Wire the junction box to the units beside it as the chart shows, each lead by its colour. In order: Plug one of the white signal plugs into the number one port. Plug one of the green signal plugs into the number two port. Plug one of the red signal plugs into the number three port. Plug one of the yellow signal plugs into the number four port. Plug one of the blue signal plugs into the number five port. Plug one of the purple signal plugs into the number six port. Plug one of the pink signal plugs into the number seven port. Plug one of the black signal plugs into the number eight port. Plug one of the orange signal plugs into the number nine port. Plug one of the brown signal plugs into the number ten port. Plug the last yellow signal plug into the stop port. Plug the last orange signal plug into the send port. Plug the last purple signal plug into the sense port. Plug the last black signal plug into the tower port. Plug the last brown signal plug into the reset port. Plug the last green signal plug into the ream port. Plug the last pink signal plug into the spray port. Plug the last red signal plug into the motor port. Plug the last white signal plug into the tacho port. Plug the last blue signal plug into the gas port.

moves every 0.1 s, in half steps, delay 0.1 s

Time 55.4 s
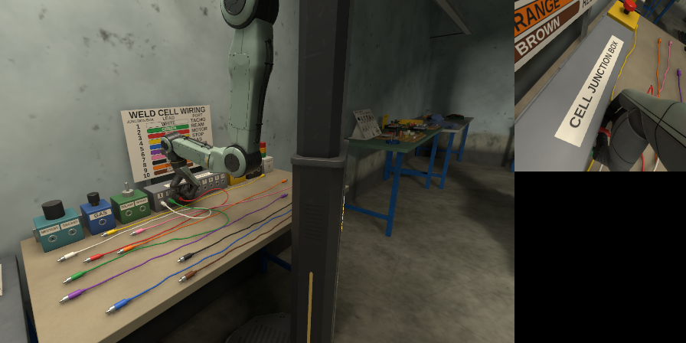C518 R412607492460589476570546554000t519543627i525569630m508553576r487551568e486548436

hold
hold
hold
hold
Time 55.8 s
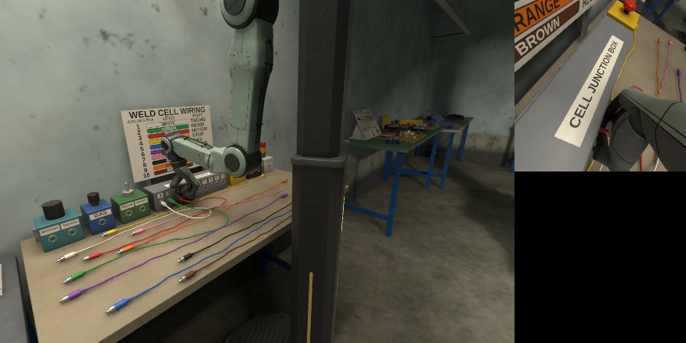C518 R412607492460589476570546554000t519543627i525569630m508553576r487551568e486548436

hold
R494498503
R498498499
R500498496
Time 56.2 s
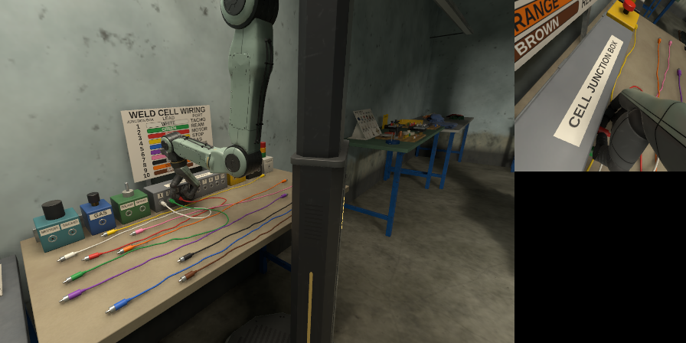C518 R412607492460589477570546555000t519542627i525569630m508553576r487551568e486548436

R501500494
R503500495
hold
hold
